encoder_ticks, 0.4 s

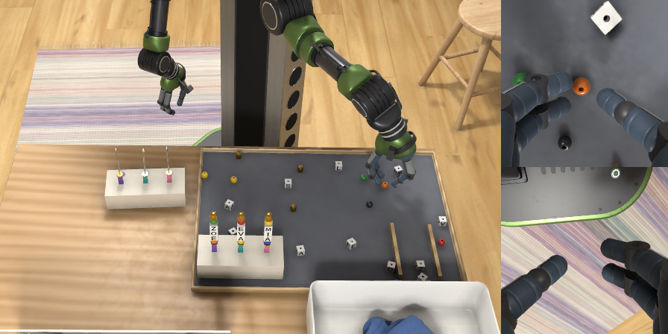R joints -21 -12 37 14 -64 10, 73 -198 548, 0 -1 -100, 100 0 0, 27, tips 0 -23 145, 12 22 147, -12 22 147. L joints 69 -7 102 -24 -61 -141, 182 603 859, 0 0 -100, -22 97 0, 20, tips 0 19 145, 12 -18 147, -12 -18 147. Torso joints 726. Base. Camera 1283 1043 2102, -54 -42 -73, -63 78 2
1814,1911,2467,2209,1325,2158,27,0,-23,145,12,22,147,-12,22,147,2838,1963,3205,1777,1352,443,20,0,19,145,12,-18,147,-12,-18,147,726,0,0,2048

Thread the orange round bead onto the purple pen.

1814,1911,2466,2209,1325,2158,27,0,-23,146,12,21,147,-12,21,147,2838,1964,3176,1770,1377,455,20,0,18,145,12,-19,147,-12,-18,147,726,0,0,2048
